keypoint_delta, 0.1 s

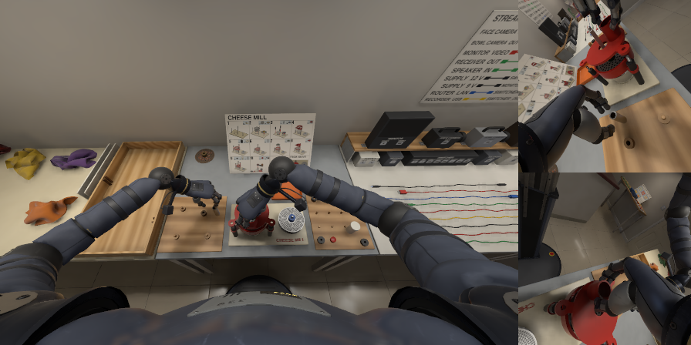R -25 582 227, -8 99 9, -78 -1 -63, 31, tips 15 23 125, 24 70 125, 6 70 126, -10 43 56, -22 42 51. L -202 663 319, 0 100 0, -98 0 -18, 29, tips 15 -24 124, 24 -69 125, 7 -69 125, -10 -40 66, -21 -39 60. Base. Head 0 54. Camera 1625, 0 81 58, 100 0 0

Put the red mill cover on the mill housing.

R501503499486500493509500512t501521494i499490497m500489496r500500500l501500500 L500500500495500499504500501t500500500i500500500m500500500r500500501l501500500
